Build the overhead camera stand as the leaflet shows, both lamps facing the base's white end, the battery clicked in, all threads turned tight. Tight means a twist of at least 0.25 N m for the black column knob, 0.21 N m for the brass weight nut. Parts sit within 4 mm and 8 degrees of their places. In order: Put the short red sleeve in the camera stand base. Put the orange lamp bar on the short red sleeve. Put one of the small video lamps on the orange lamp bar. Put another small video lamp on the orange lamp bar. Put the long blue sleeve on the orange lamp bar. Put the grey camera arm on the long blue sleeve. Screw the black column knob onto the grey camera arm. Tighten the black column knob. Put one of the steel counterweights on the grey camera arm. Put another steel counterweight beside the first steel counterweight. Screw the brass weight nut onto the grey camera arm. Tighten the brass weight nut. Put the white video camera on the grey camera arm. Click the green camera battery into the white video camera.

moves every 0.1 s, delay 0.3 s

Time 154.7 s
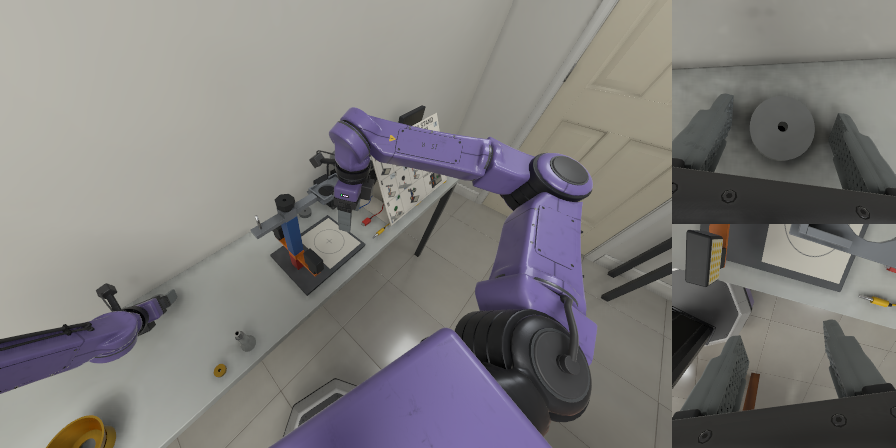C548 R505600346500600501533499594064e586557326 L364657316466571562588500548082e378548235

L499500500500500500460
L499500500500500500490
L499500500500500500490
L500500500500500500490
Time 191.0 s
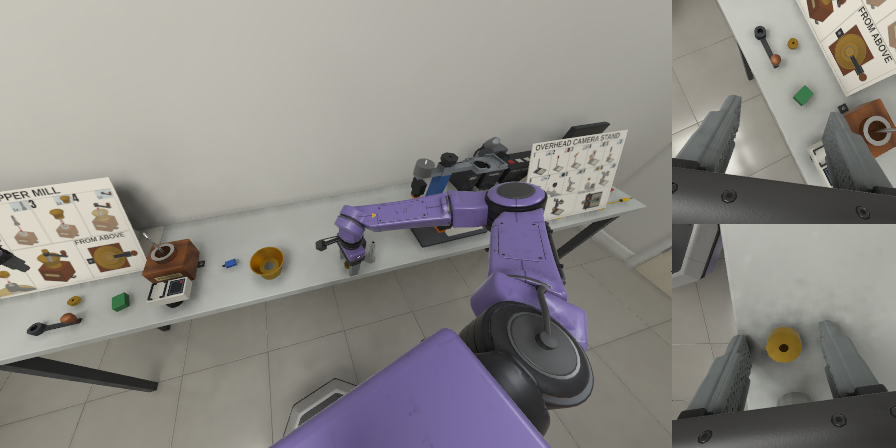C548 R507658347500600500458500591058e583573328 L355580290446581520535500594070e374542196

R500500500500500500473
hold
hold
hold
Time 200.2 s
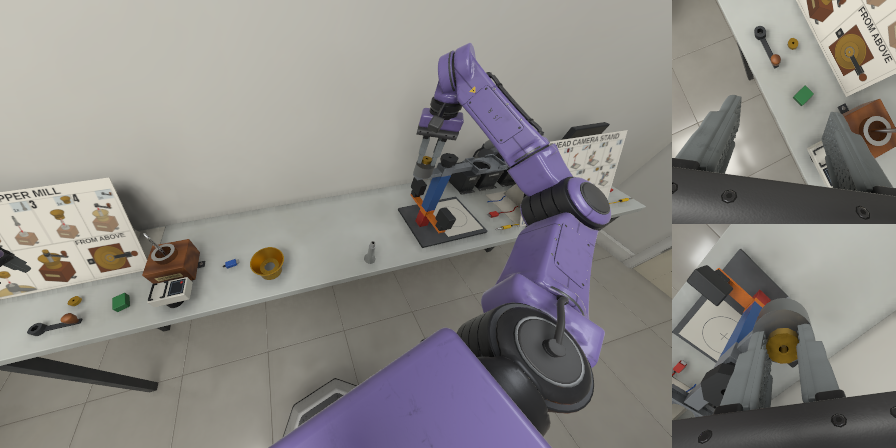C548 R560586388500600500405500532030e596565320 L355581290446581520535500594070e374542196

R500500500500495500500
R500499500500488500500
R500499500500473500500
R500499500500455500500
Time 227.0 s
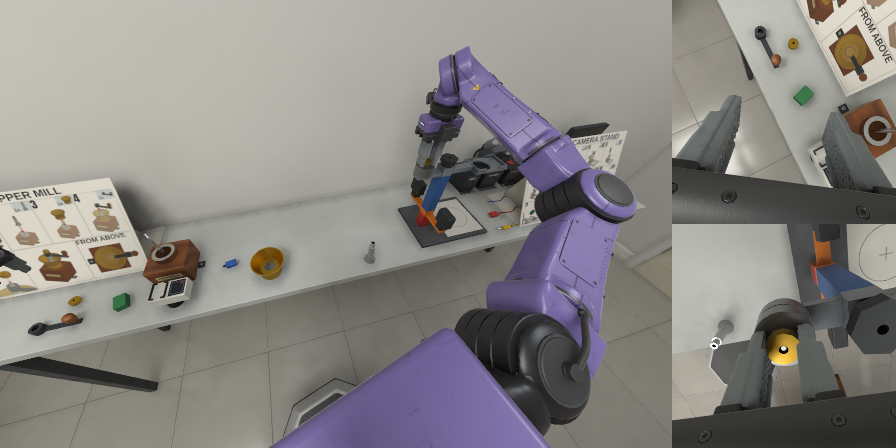C548 R560587388500600500599500515025e597559318 L355581290446581520535500594070e374542197

R502499501500567500500
R502499501500568500500
R502499501500568499500
R502499501500567499500
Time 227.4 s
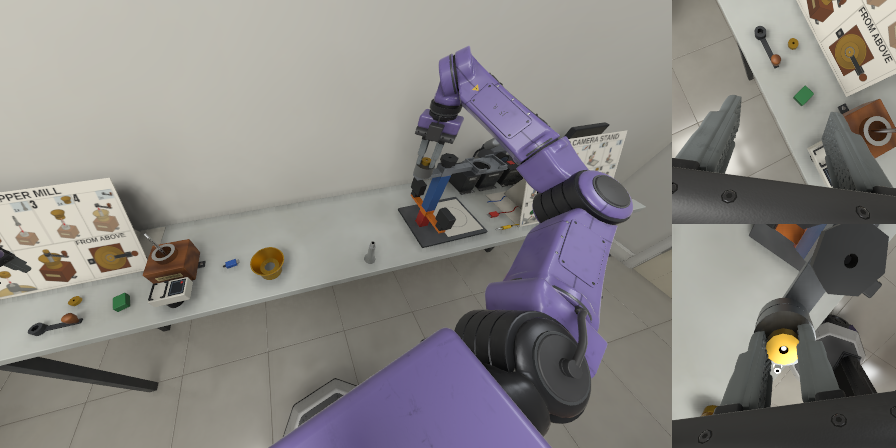C548 R560587388500600500581500441025e597560318 L355581290446581520535500594070e374542196

R502499500500567499500
R502499500500567500500
R502499500500567500500
R502499500500562500500
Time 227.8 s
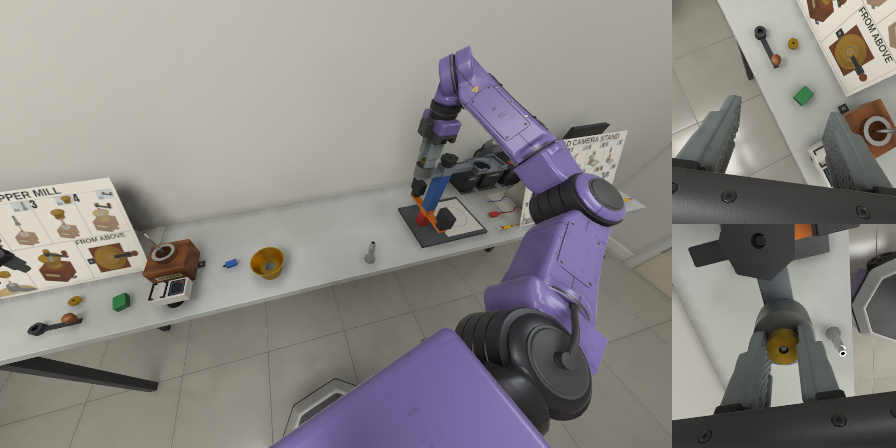C548 R560587388500600500515500401025e597562319 L355581290446582520535500594070e374542196

R502499500500544500500
hold
hold
hold
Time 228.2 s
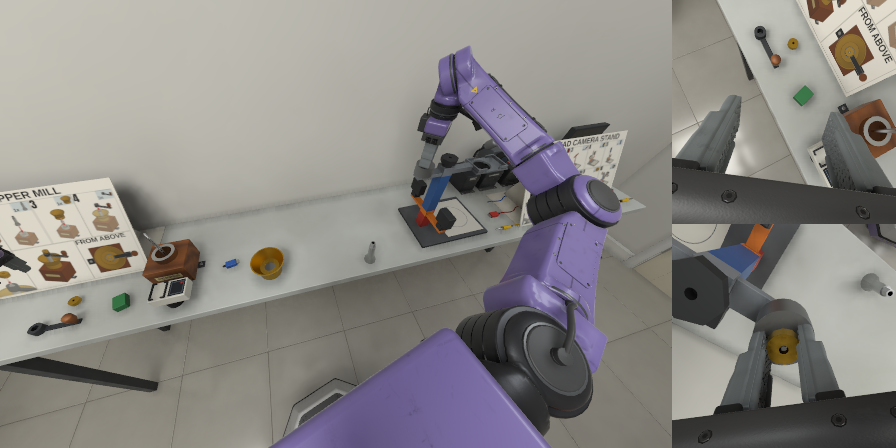C548 R560587388500600500442500419025e597563319 L355581290446582520535500594070e374542196

hold
R502499499500512500500
R502499499500520500500
R502499499500519500500
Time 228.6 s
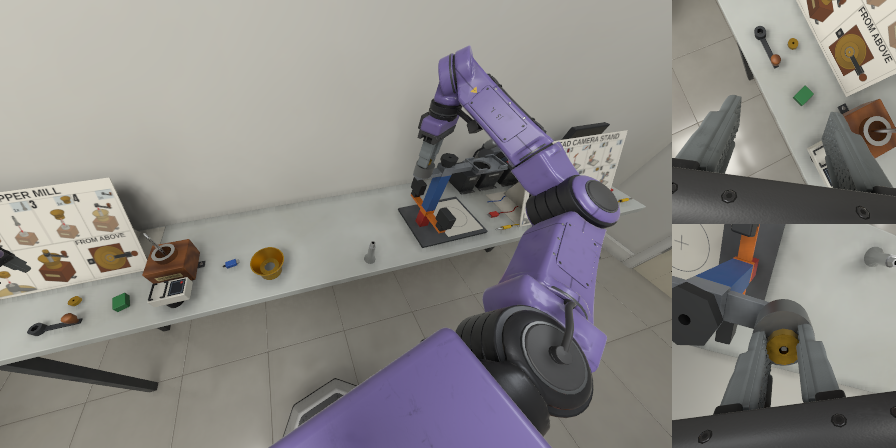C548 R560587388500600500428500431025e597563319 L355581290446582520535500594070e374542196

hold
hold
hold
hold
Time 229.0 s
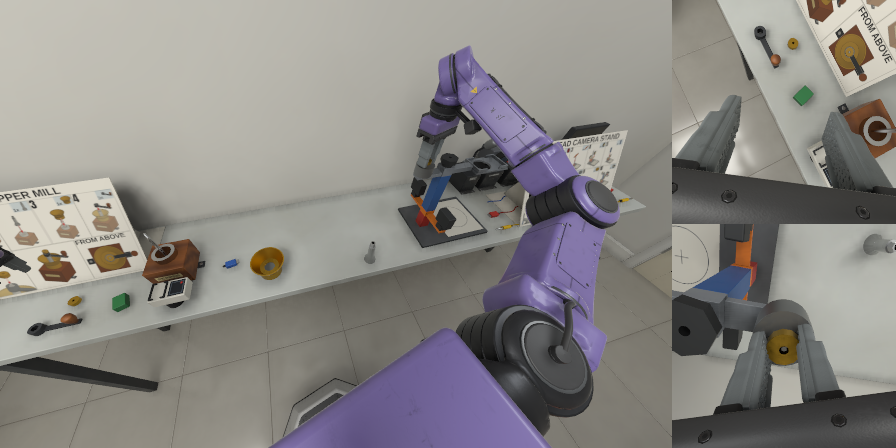C548 R560587388500600500418500442025e597563319 L355581290446582520535500594070e374542196

R502499500500502500521
hold
hold
hold
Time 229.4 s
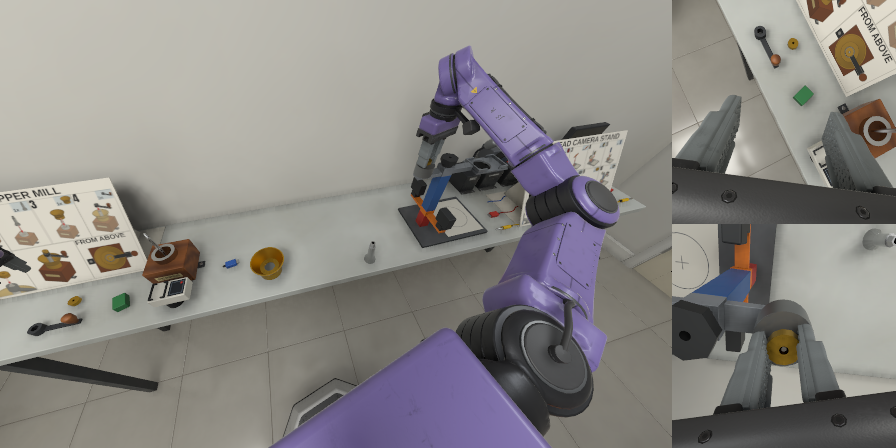C548 R560587388500600500417500445025e597563319 L355581290446582520535500594070e374542196

R499496500
R499489500
R499482499
R500479499
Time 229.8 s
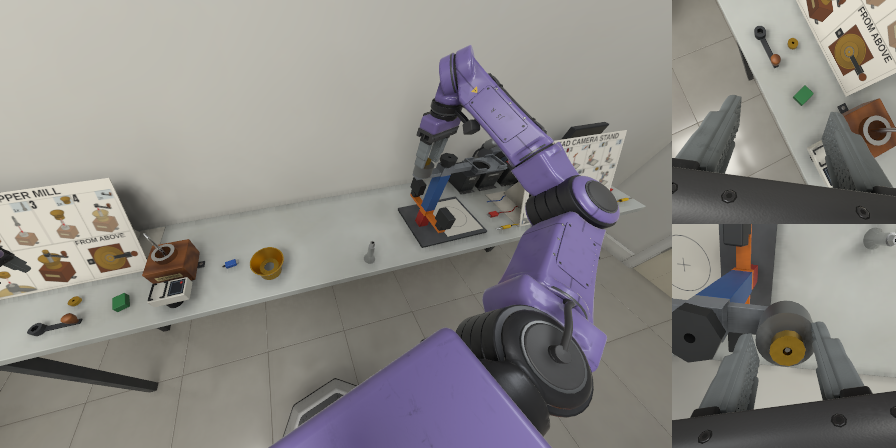C548 R560587388500600500416500446046e596563319 L355581290446581520535500594070e374542196

R500482500500490500500
R500489500500472500500
R500495500500456500500
R501499500500448500500
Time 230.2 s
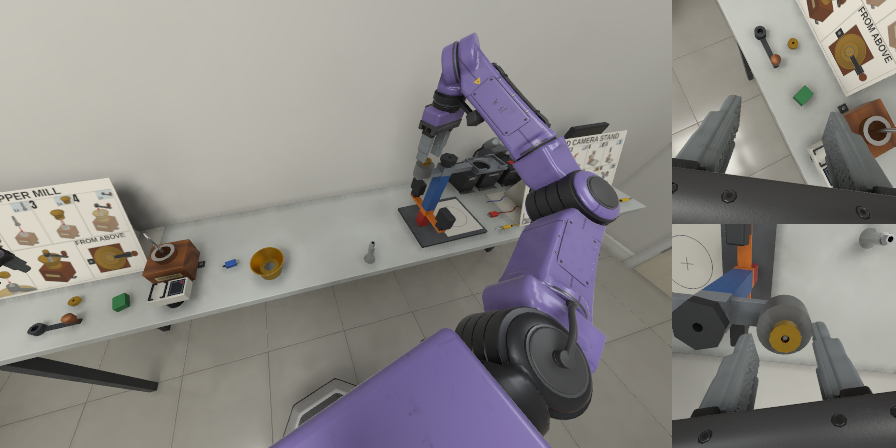C548 R560581388500600500416500446046e595561320 L355581290446581520535500594070e374542196

R501500500500445499500
R500500500500444500500
R500500500500444500500
R500500500500444500500
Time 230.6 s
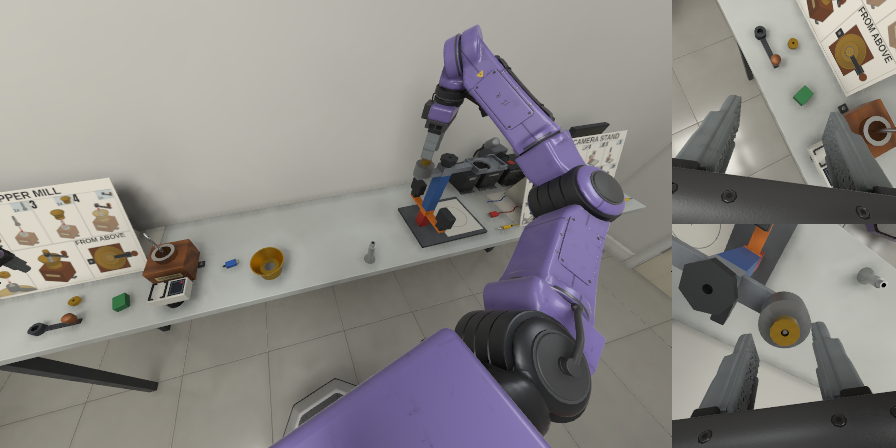C548 R560579388500600500452500412046e595559320 L355581290446581520535500594070e374542196

R496500498501452499503
R489499496501466499500
R479499492502477497506
R469500488503481496500
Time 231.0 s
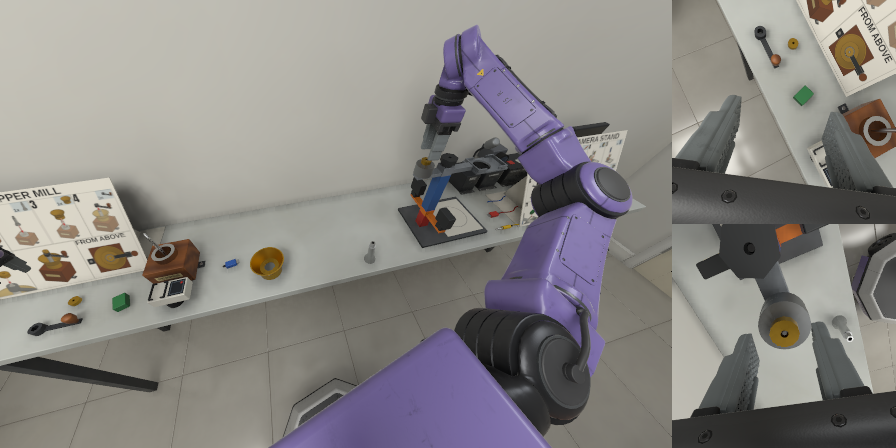C548 R560579388500600500516500401047e595557319 L355581290446581520535500594070e374542196

R461501485503479495507
R457502483504478495500
R455503483504477495504
R455505483504477495500e490502508
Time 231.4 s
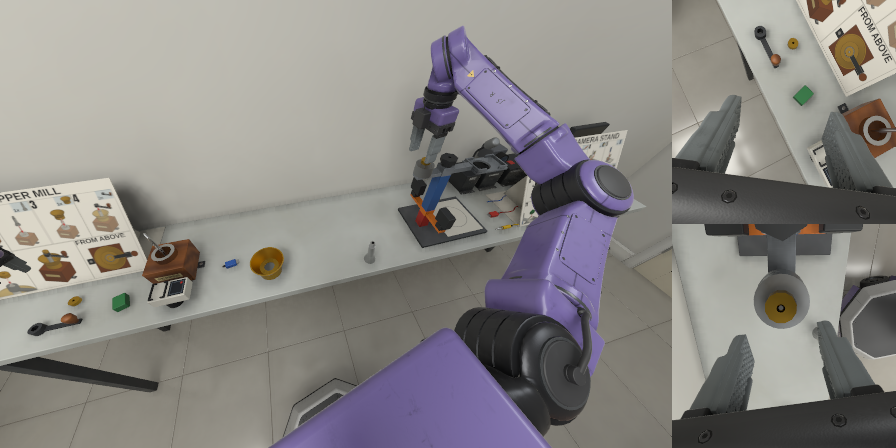C548 R552579385503600503546501411062e595556319 L355581290446581520535500594070e374542196

R456507484505477495500
R456509484505477496500
R456511485505477496500
R456513485505477497500
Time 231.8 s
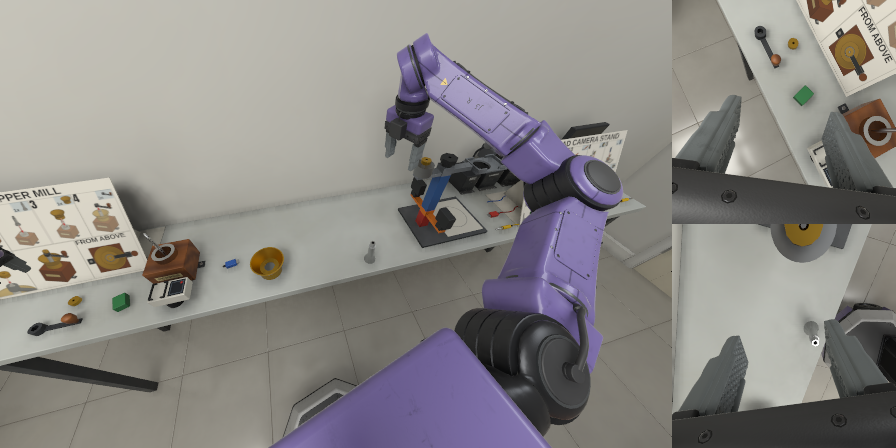C548 R537580379508599509568501427066e592555321 L355581290446581520535500594070e374542196

R456514484506477497500
R456515484506477498500
R456516484506476498500
R456516485506476498500
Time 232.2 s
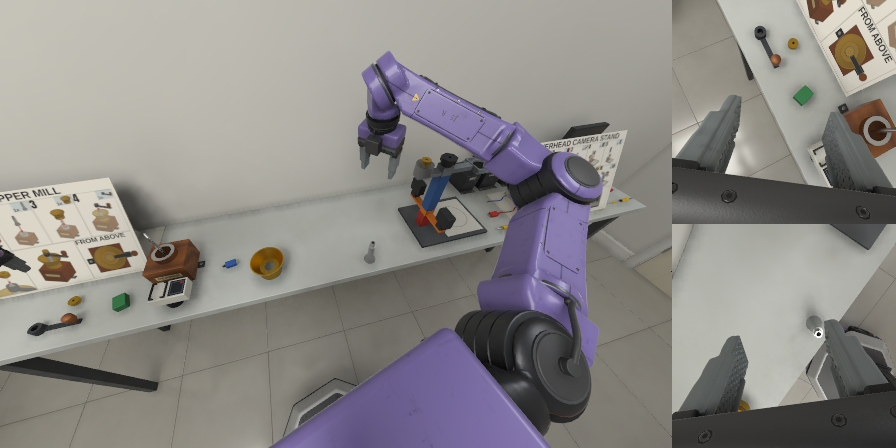C548 R522584374510598518586501448066e587556325 L355581290446581520535500594070e374542196

R456516485506476498500
R455516485507477499500
R455516485507477500500
R454516484507477501500
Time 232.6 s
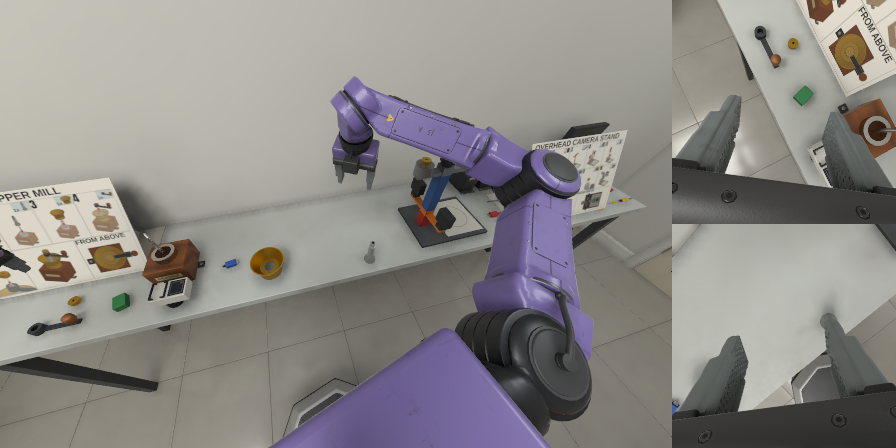C548 R507590369506596527597501474066e582557328 L355581290446581520535500594070e374542196

R455516484506477501500
R455516484506477501500e480510509
R454516484507476501500e478512509
R454516484507476502500
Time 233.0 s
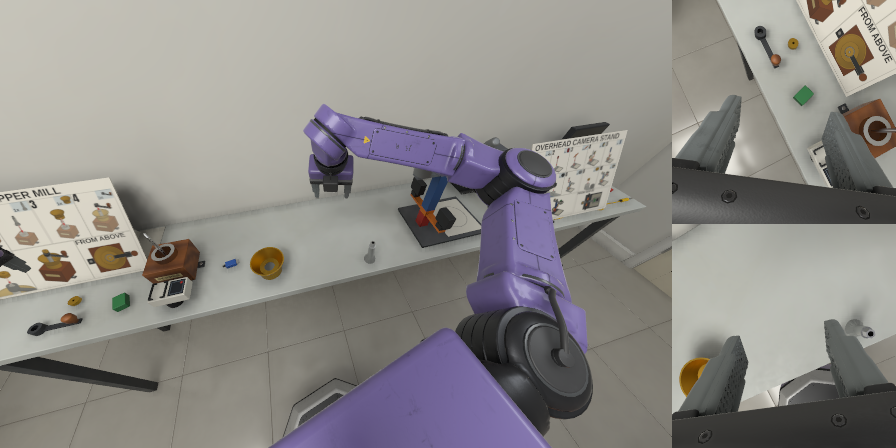C548 R492595363498593536600501502066e575558331 L355581290446581520535500594070e374542196

R454516484507477503500
R454516483506477503500
R453515483506477503500
R453515483506476504500
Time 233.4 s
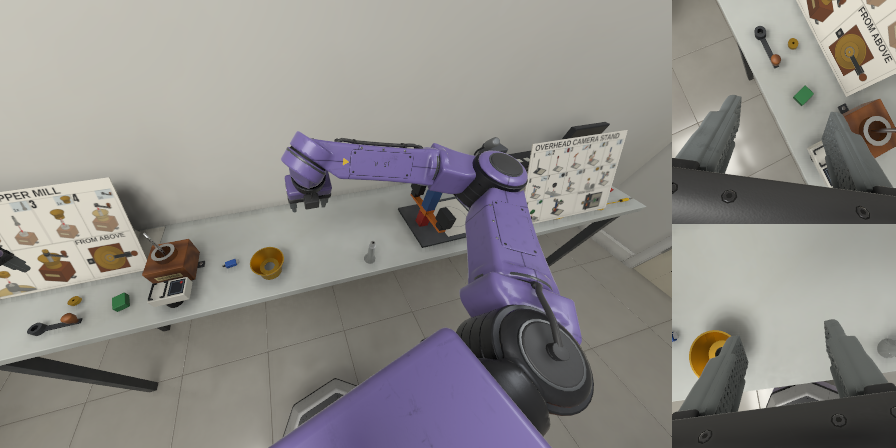C548 R476601358486590541596501529066e568561334 L355581290446581520535500594070e374542196

R453516483506476504500
R454516483506477505500
R454516482505477505500
R454515482505477506500
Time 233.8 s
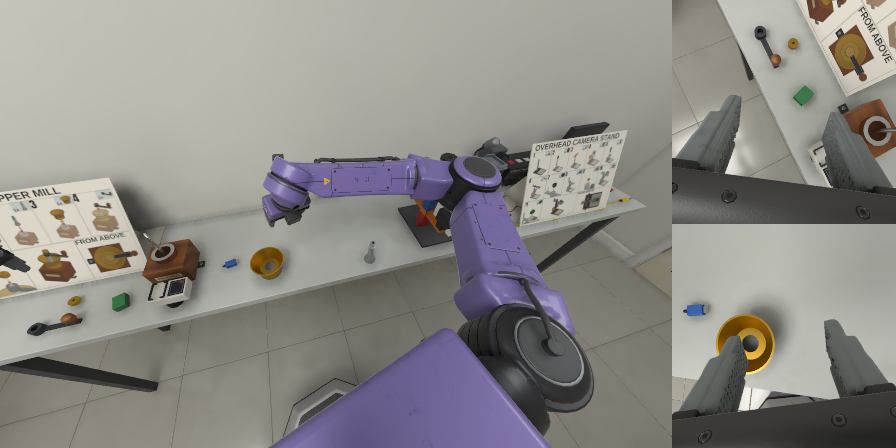C548 R460606352472587541584501555066e560565336 L355581290446581520535500594070e374542196

R454515482505476506500e477521500
R454516482505476506500
R454516482504477506500
R454516481503477506500
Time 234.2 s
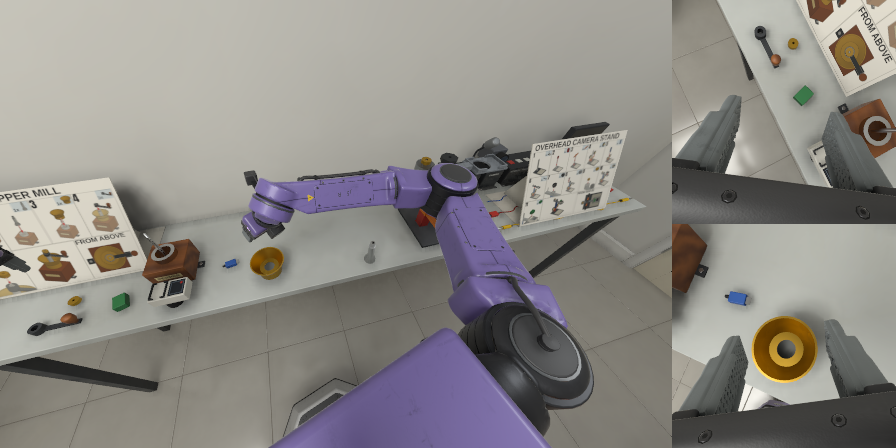C548 R444612345456582536566502575066e552569337 L355581290446581520535500594070e374542196

R454515481503477507500
R454515481503476507500
R454515481502476507500
R455516481501477507500
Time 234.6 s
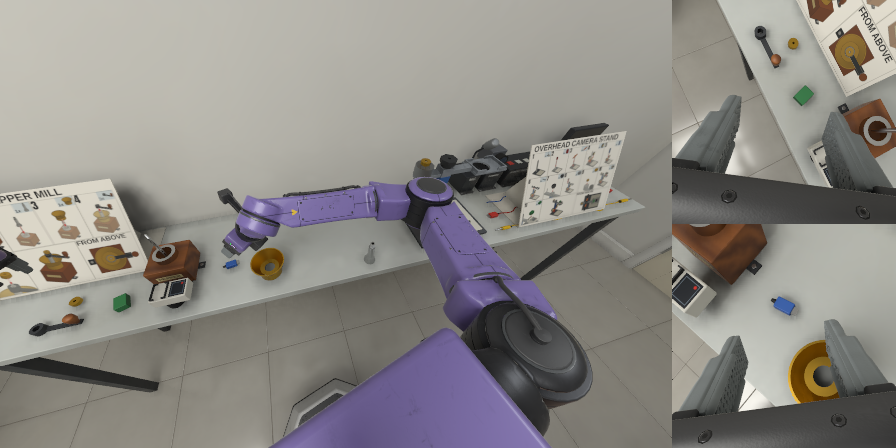C548 R428618338442578525542502591066e544577337 L355582290446581520534500594070e374543196

R455516480501477508500
R456516480501477508500e470522488
R456515480501477508500
R457515480501477508500
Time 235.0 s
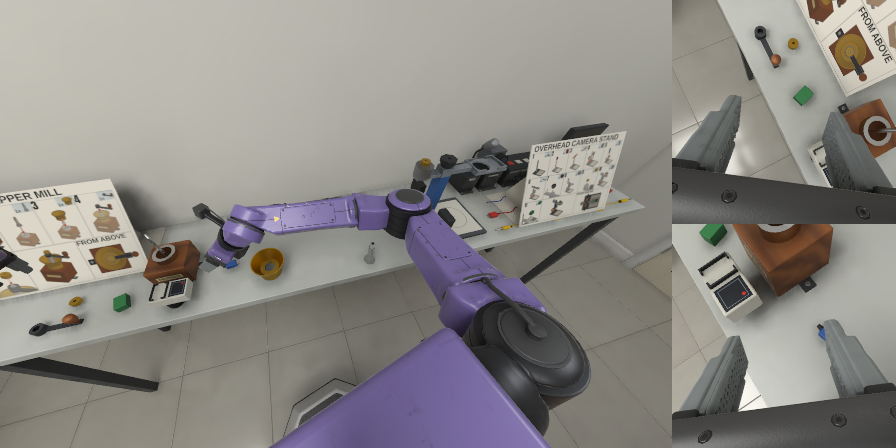C548 R412623331432572509515502599066e534583335 L355582290446581520534500594070e374543196

R461513483501479507500
R469512486500483506500
R479507491500489504500
R489504495
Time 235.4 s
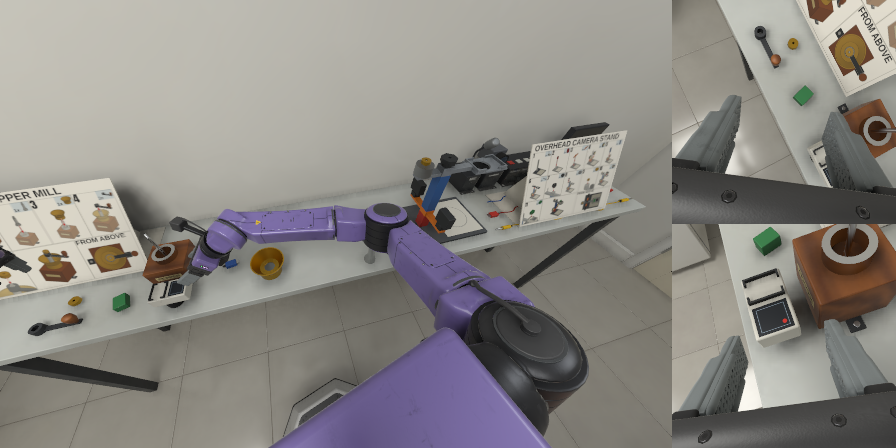C548 R397628324426566490487501599066e523589330 L355581290446581520535500594070e374542196

R496501499
hold
hold
hold
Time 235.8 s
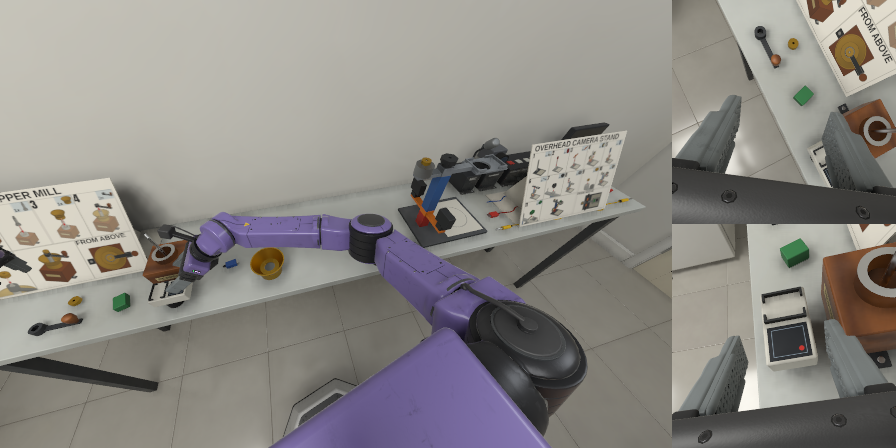C548 R390630320425563480475501597066e515592325 L355581290446581520535500594070e374542196

hold
R495506499500499500500
R489512497
R481519495
R477522494
R476523493
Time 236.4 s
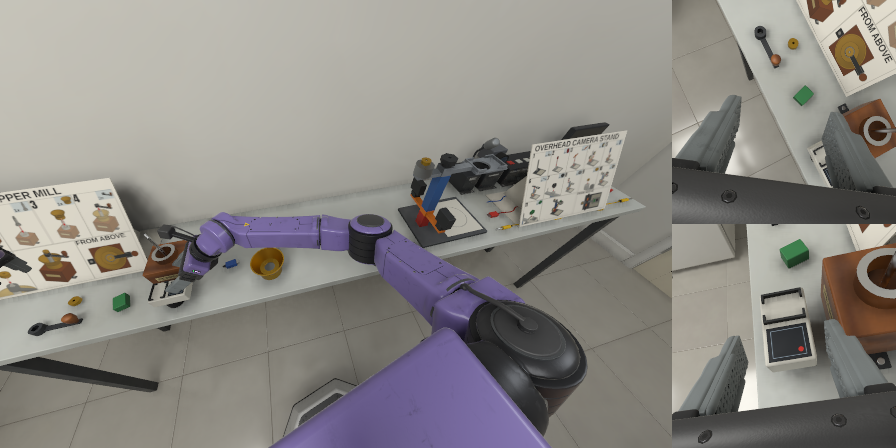C548 R389631320425563480475500597066e514592325 L355581290446581520535500594070e374542196

R477520494
R481516495
R485512497
R491507498
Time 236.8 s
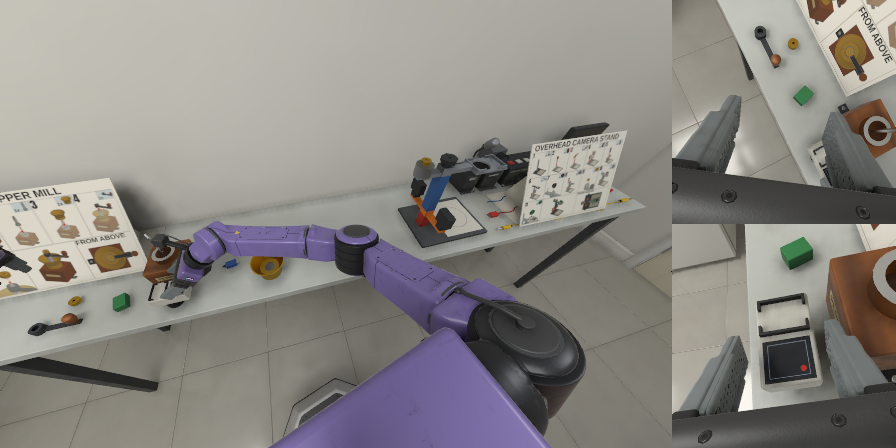C548 R382638318425563479474501596066e506595318 L355581290446581520534500594070e374542196

R496504499
hold
R500500500500500500460
R500500500500500500460
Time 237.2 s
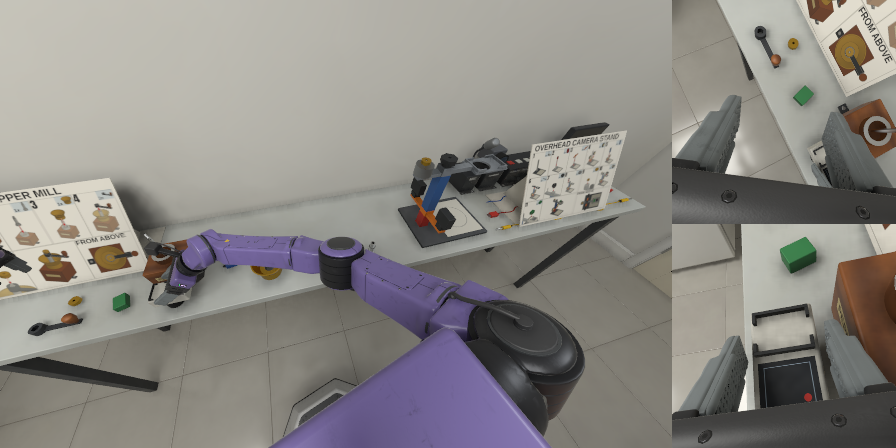C548 R377643317425563479474501596066e499595311 L355581290446581520534500594070e374542196

R500500500500500500460
R500500500500500500490
R500500500500500500490
R500500500500500500490
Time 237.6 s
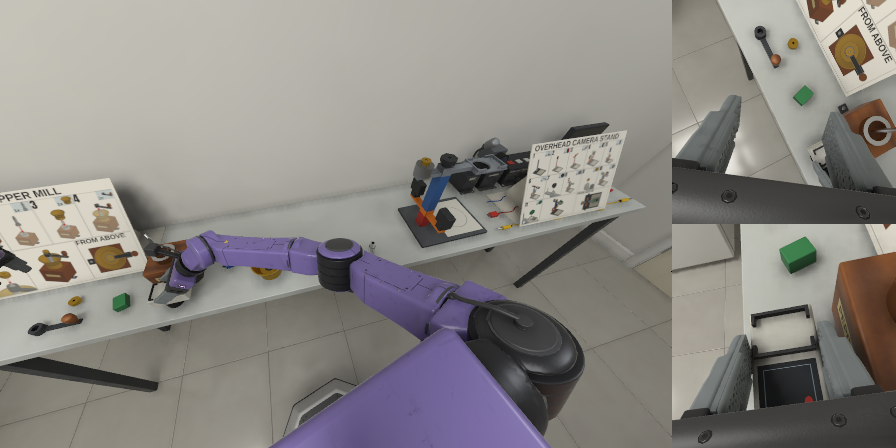C548 R376643317425563479474500597055e499595311 L355581290446581520535500594070e374542196

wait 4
R500499500
R500494500
R500488500
R500479500
R501473499
R501472499
R501477499
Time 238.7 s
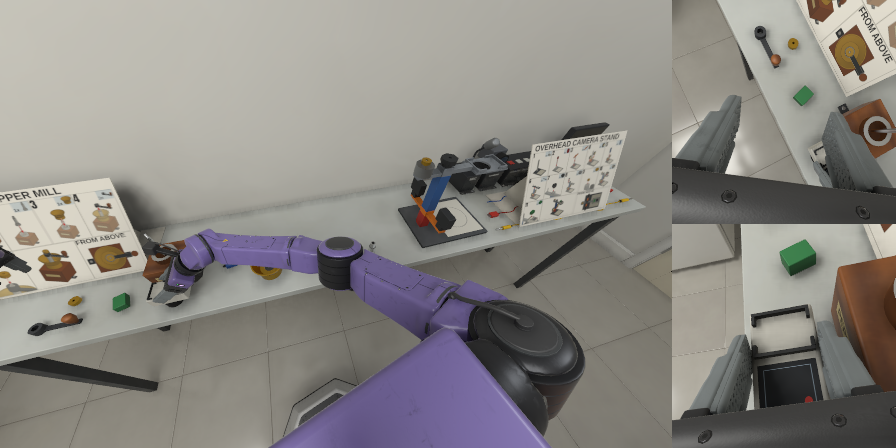C548 R376641317425563479474501597055e499595311 L355581290446582520535500594070e374542196

R500485500
R500493500
hold
hold
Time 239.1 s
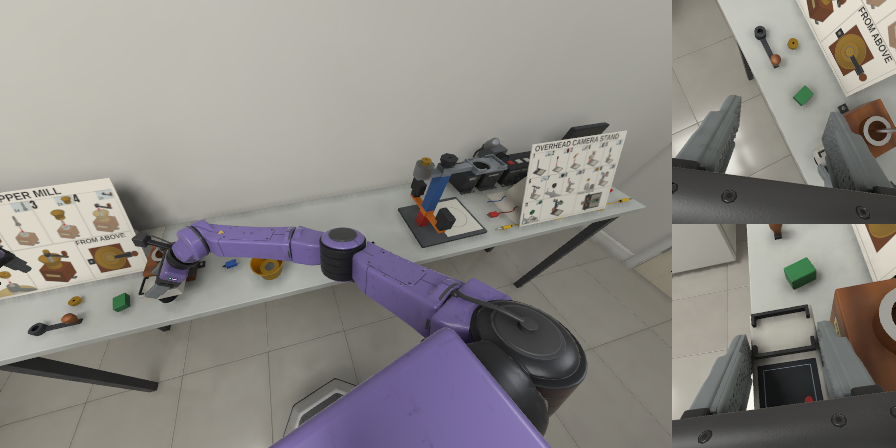C548 R376633317425563480474500597055e500591314 L355581290446581520535500594070e374542196

R510494504 L499509502501503501500
R521489508 L497520505502506502497
R537482515 L494537510503510504500
R549477519 L492548513504514505500
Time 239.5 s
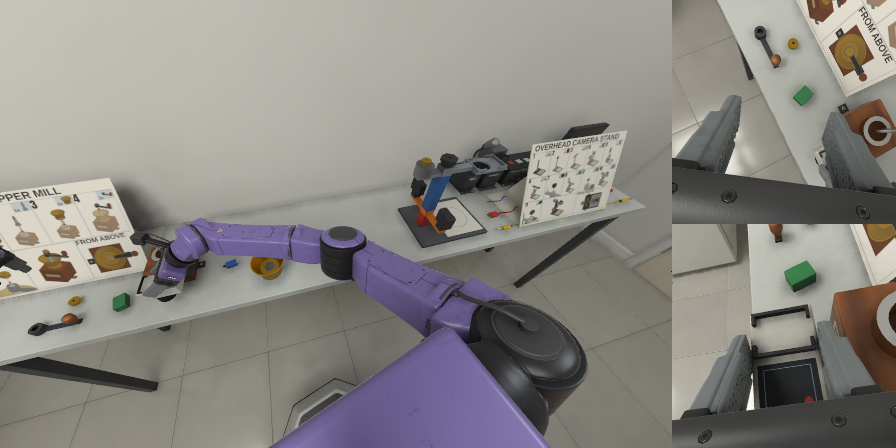C548 R376632317425563479474501597055e500591315 L355581290446581520535500594070e374542196

R558474523500500500500 L490557515504516506500
R561472524 L490561516505517506500
R562471524 L490563516505518506500
R562471523 L490563516506519506497
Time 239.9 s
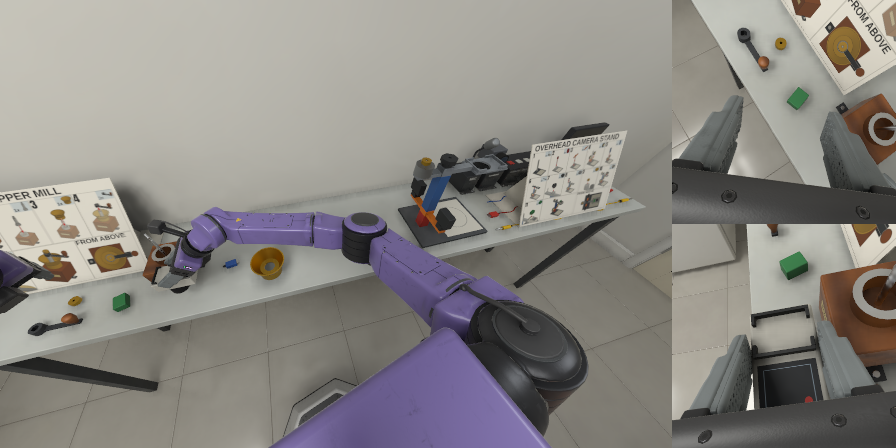C548 R391625323425563480474500597055e516589327 L352596294445578531548499588067e372550194

R562471523e559493514 L490563516506519506500
R561471523 L490563516506518506500
R561471524 L491562515506518506500
R561471524 L491559514505517506500
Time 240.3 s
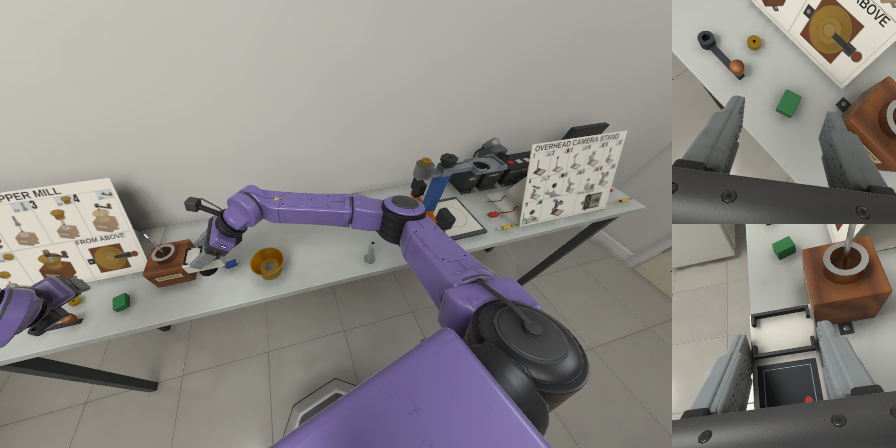C548 R410616330425563480475500597055e532586333 L349615300447572545563498577064e370557193

R562472524500500500500 L493550512504515505500
R562471524 L496538509503512504497
R562471524 L498523505503507502497
R562471524 L500510502502504501500
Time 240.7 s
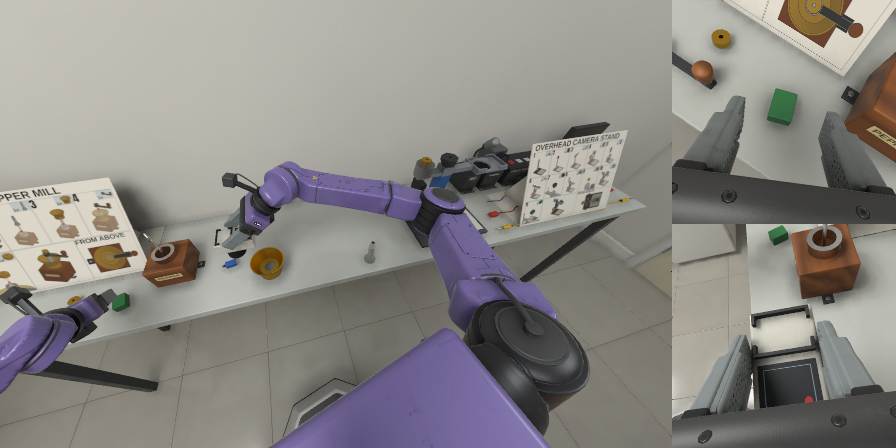C548 R430607338425563480475500597055e552583336 L345636305453566559578499563064e369562196

R562471524 L500502500
R562471524
R561471524
R561471524
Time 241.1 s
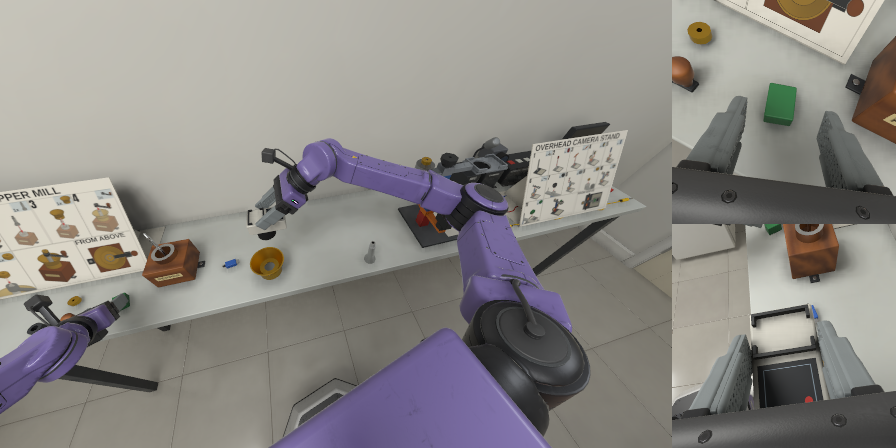C548 R451597347425563480475500597055e569579334 L344644307456563564583500556061e368566200

R561471524
R559472523499501500500
R550476519
R539481515
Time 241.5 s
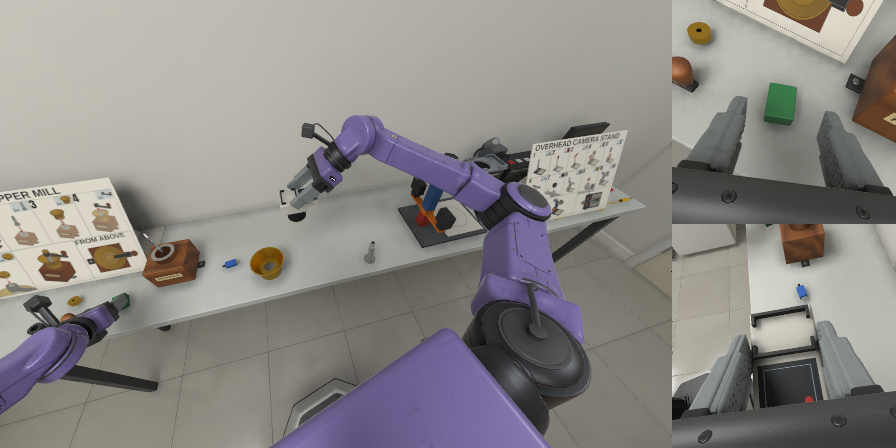C548 R472588355425563480475500597055e583574328 L344644307457563565583500556061e368566199

R523488509
hold
R503497501
hold
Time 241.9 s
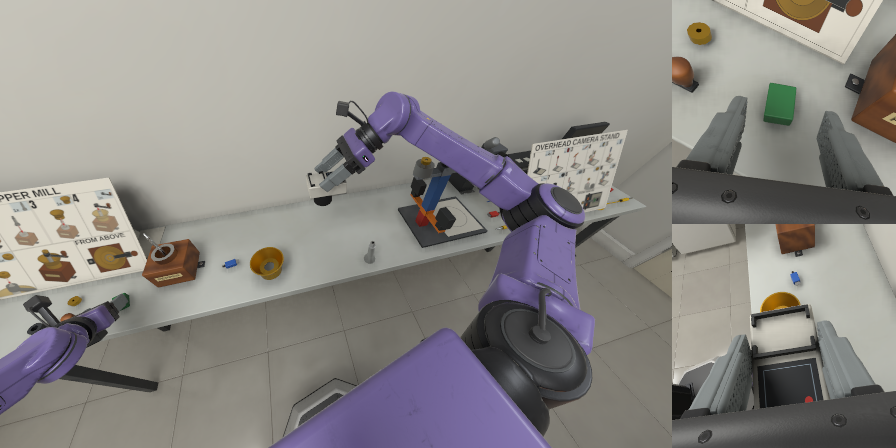C548 R488580361425563481476501597055e592571323 L344643307457563565583500556061e368566199

R501499500
hold
L499503502
L496508505
L492513510
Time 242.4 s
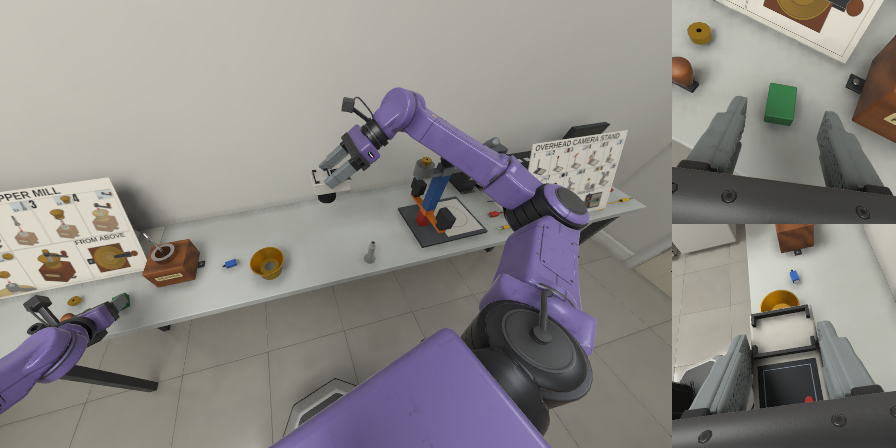C548 R489580362425563481476501597055e593570322 L344643307457563565583500556061e368566199

L489518514
L488519517
L489519518
L490516516
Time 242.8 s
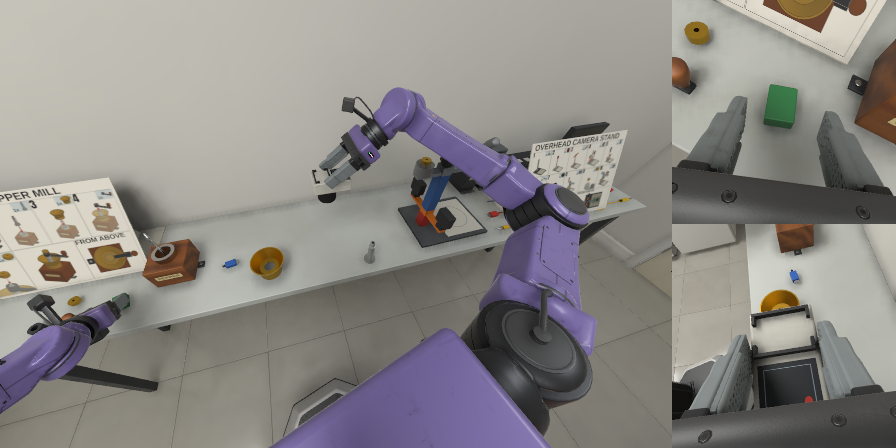C548 R489580362425563481476501597055e593570322 L343646309457563565583500556061e368566202

L492512512
L495508508
hold
hold
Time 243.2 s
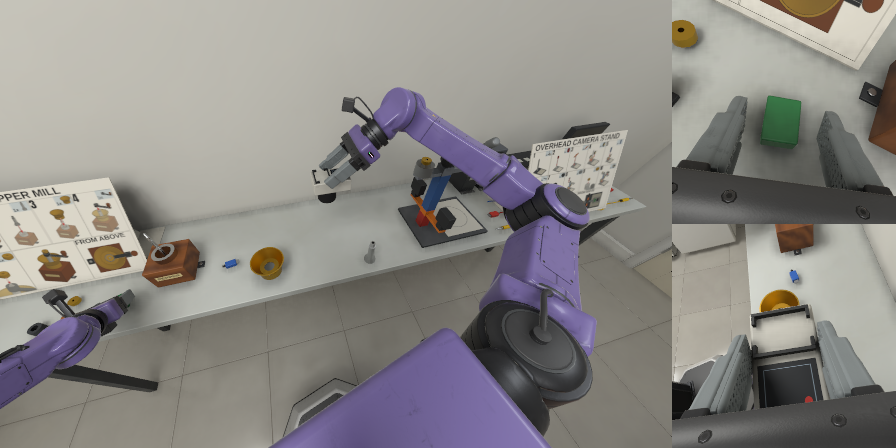C548 R489580362425563481476501597055e593570322 L339652314457563564583500556061e368568211

hold
L500499500500500500460
L499500500500500500460
L499500500500500500460
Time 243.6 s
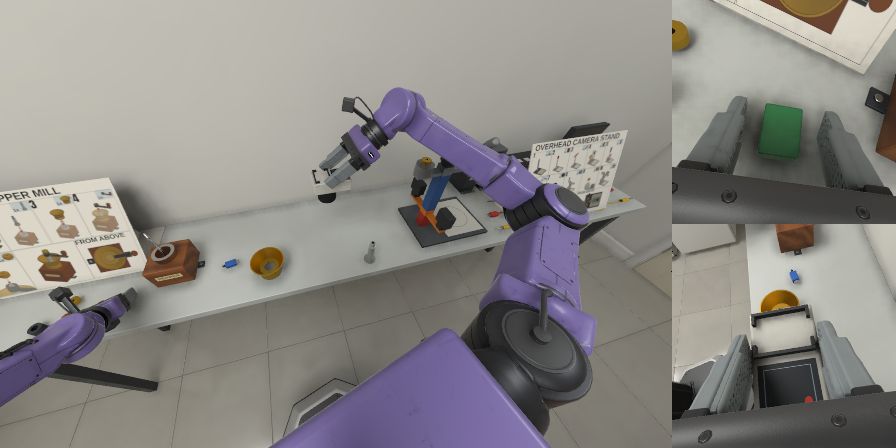C548 R489580362425563480476501597055e593570322 L338654317457563564583500556061e368570214

L499500500500499500490
L500500500500499500490
L500500500500500500490
hold
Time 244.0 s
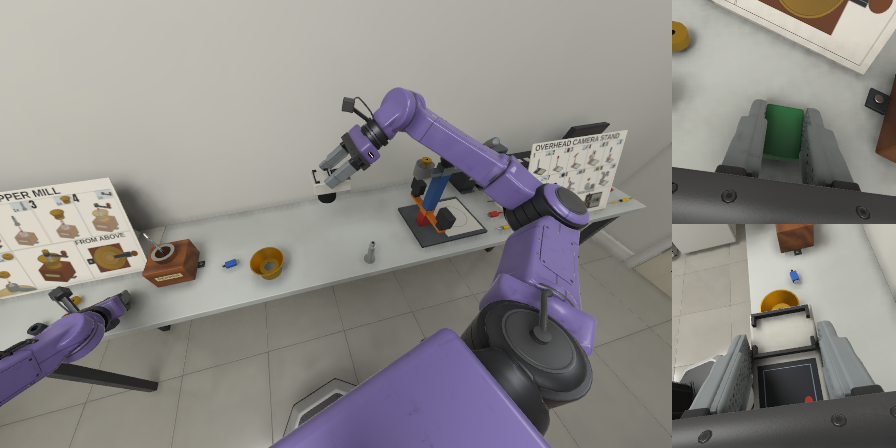C548 R489580362425563480476501597055e593570322 L337654317457563565583500556031e368570214

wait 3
L500497499
L500492499
L500484499
L500476500
